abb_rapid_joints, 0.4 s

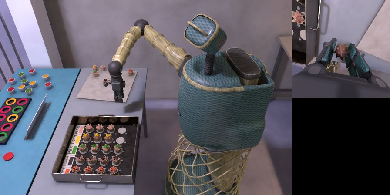R joints 115 67 71 134 99 86 -100, 524 -264 129, 1 0 -100, -25 -97 0, 37. Torso joints 546. Base. Camera 530 1080 1261, -10 -75 -65, -98 18 -5
MoveAbsJ [115.0,66.5,70.9,134.1,99.4,86.1,-99.7], vmax, fine, tool0;
g_MoveTo 37.2;
Set_torso [546.4];
Set_base [0.0,0.0,0.0];

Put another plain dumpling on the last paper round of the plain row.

MoveAbsJ [112.8,52.9,73.2,132.5,101.1,81.7,-89.0], vmax, fine, tool0;
g_MoveTo 37.1;
Set_base [-0.1,0.0,0.0];
